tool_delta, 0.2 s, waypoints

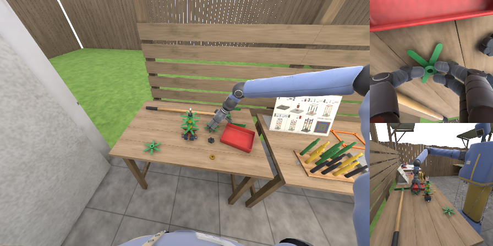R 205 670 670, -30 95 13, -63 -10 -77, 19, tips 0 -26 159, 15 16 161, -15 14 162. Base. Head 1 43. Camera 689, 0 69 73, 100 0 0

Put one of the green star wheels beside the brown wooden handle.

R501500502500500500503t500498500i500502500m500502500 B500500500 E499500
